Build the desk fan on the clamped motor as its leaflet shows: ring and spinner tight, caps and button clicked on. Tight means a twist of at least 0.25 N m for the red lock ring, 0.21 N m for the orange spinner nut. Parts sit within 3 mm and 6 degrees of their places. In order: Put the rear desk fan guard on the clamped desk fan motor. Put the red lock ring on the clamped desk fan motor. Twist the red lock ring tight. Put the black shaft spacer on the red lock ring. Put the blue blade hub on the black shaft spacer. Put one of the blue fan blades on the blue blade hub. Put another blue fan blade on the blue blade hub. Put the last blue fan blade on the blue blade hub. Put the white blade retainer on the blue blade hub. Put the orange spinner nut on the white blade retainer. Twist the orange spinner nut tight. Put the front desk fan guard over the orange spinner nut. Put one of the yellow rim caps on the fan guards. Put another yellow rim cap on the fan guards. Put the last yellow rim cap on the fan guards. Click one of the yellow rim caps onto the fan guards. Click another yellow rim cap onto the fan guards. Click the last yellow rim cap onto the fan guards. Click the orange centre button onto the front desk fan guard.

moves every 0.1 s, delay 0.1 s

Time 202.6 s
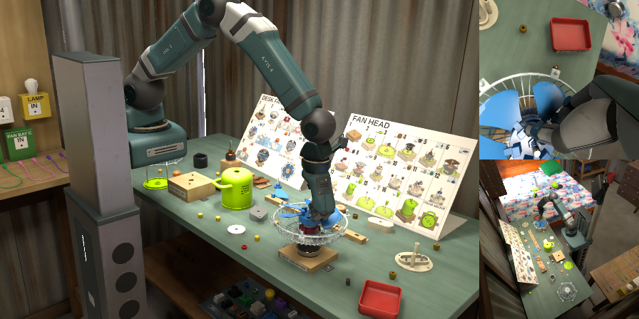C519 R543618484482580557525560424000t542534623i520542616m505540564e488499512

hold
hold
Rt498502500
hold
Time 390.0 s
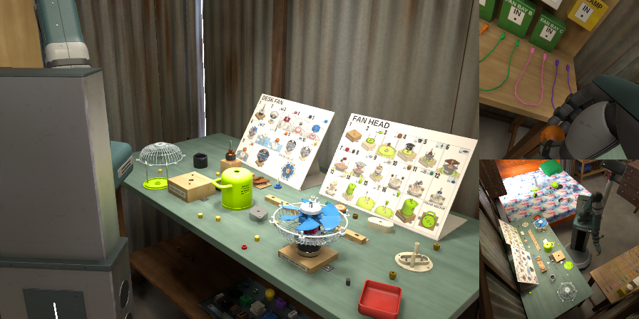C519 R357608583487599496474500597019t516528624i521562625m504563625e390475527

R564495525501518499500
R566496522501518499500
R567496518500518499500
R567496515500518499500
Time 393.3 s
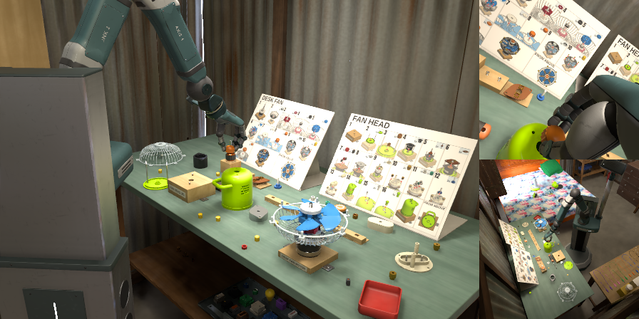C519 R497603569495599512590500543019t515529624i521561625m504563625e436478519

R549501453499515500500
R547501450500515499500
R544502448500515499500
R541502446499514499500
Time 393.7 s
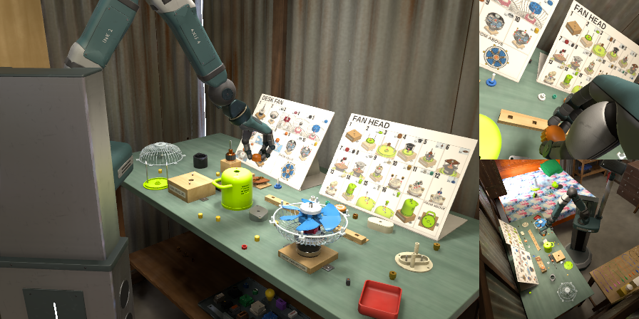C519 R516604549497599513598500522019t515529624i521561625m504563625e443480513

R539502444499514499500
R536501442499514499500
R532502440499514500500
R529502439500514500500
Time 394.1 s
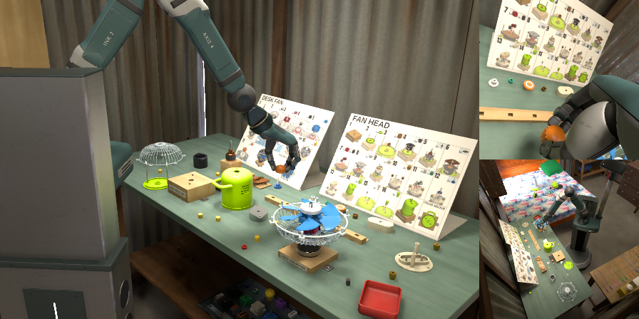C519 R531605526499599513600500502019t515529624i521561625m504563625e450483505

R526502440500513499500
R522503442499512499500
R517503449499510500500
R512503457499508500500
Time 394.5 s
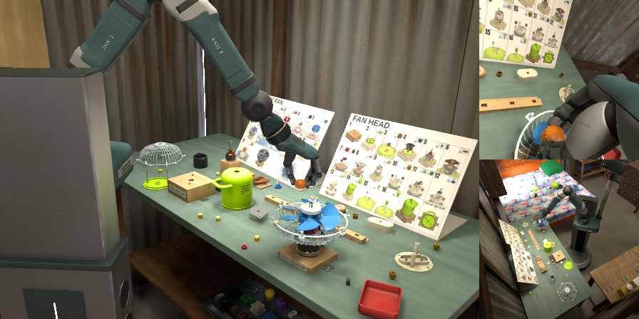C519 R541606503502599513599500484019t515529624i521561625m504563625e455486497

R509502467499506499500
R505502476500505500500
R503501485500503500500
R502501491
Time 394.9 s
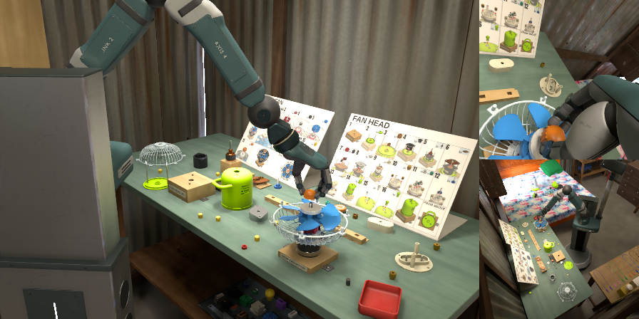C519 R543606493503599513597500477019t515529624i521561625m504563625e457487493

hold
Rt502513497i500492497
hold
R499499500500500500500
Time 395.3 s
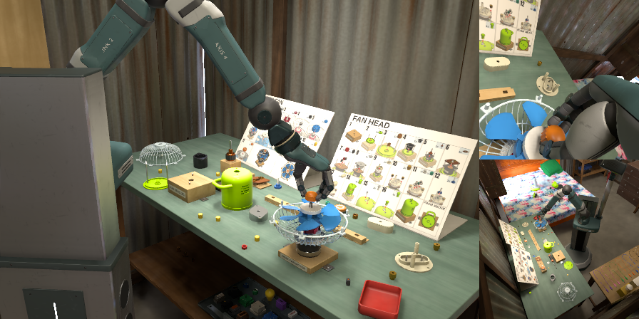C519 R544607491503599512597500477019t515528624i522561625m504563625e457487492

hold
R500501500
R500503501
R500506501
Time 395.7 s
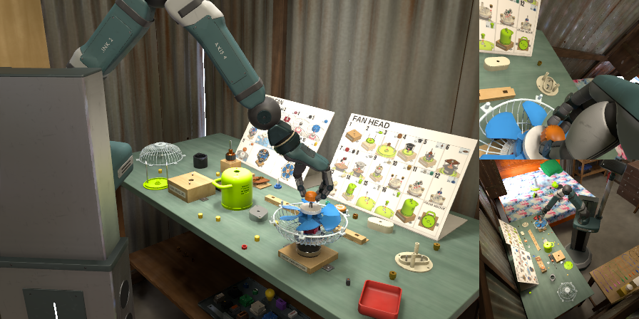C519 R544607492503599512597500477019t515528624i522561625m504563625e457487492

R500508501
R500508501
R500507501
R499504500
